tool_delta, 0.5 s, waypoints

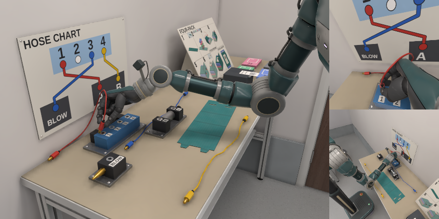R -187 403 773, -43 67 -60, -84 -5 54, 0, tips 7 35 123, 17 55 125, 7 45 63, -10 43 56, -22 42 50. Base. Camera 488, 0 43 90, 100 0 0

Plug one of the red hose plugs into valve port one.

R504500497500499500501t509515496i501488496m500501499r500500500l501499500 B500500500
